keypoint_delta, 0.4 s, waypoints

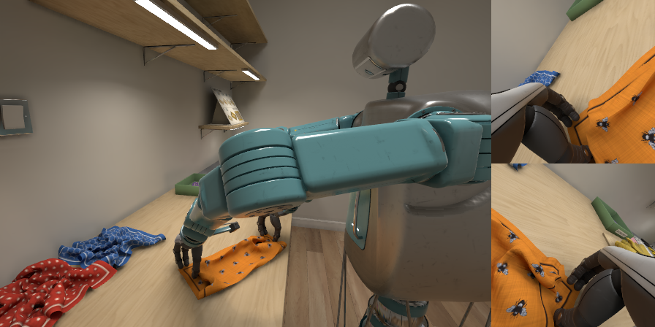R 85 425 761, -1 100 2, -60 -3 80, 41, tips 15 19 124, 21 75 125, 4 75 125. L -148 425 583, -1 100 1, 65 2 -76, 41, tips 15 -18 124, 21 -74 125, 4 -75 125. Base. Camera 1220, 0 22 98, 100 -1 0

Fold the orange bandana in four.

R500504501497500503503500496t501502501i500498500m500499500 L500506500497500503503500497t501496500i500500500m500501500 B500500500
